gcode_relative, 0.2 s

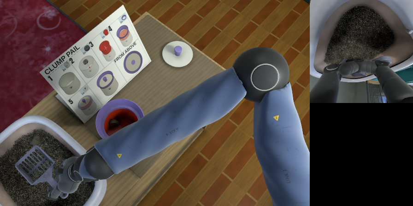R 776 124 155, 36 43 -83, -69 72 7, 0, tips 0 -3 165, 15 -27 117, -15 32 178. Base. Camera 444 -29 1173, 30 -26 -92, -65 -76 0

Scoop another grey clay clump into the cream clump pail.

G91 G1 X-3.8 Y36.8 Z3.8 A-0.1 B2.3 C-0.2 S0.0
M100 (base) -0.1 -1.0 -0.1
